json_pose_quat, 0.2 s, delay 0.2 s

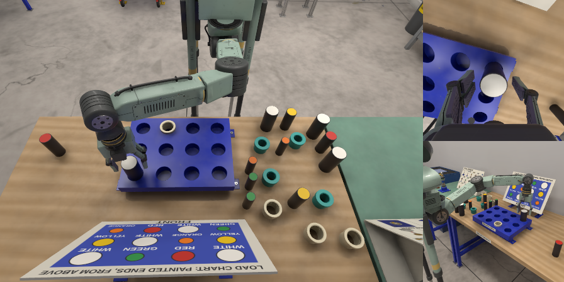R 751 -309 133, 1 0 -100, 26 -96 0, 75. Base. Camera 1078 -81 770, -54 3 -84, 2 100 3
{"arm": {"position": [0.751, -0.309, 0.133], "rotation": [0.001, -0.991, -0.134, -0.006], "gripper": 0.075}, "base": [0.000, 0.000, 0.000]}

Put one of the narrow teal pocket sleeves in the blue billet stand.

{"arm": {"position": [0.742, -0.282, 0.173], "rotation": [0.001, -0.990, -0.141, -0.007]}}
